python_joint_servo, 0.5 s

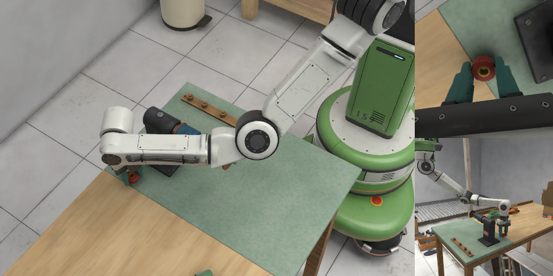R joints 15 46 52 58 -35 -91 -130, 739 -402 30, 0 0 -100, -96 29 0, 35. Torso joints 519. Base. Camera 1232 259 1256, -47 -37 -80, -58 82 -4
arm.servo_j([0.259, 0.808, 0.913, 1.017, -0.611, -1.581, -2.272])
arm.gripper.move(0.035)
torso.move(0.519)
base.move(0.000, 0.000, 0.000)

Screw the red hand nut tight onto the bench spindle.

arm.servo_j([0.237, 0.821, 0.935, 1.063, -0.634, -1.615, -2.309])
arm.gripper.move(0.000)
torso.move(0.520)
